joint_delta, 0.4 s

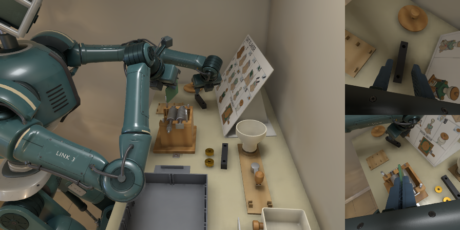R joints 65 22 -46 116 -116 86 18, 452 24 254, 38 61 -70, 85 -53 0, 3. L joints 81 18 -88 49 -128 109 127, 595 302 84, -9 63 -77, 99 16 2, 36. Torso joints 409. Base. Camera 420 -754 618, 3 85 -52, 99 -8 -8

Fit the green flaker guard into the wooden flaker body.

R438473445477528423353497 L499493498484498496495500 B500500500
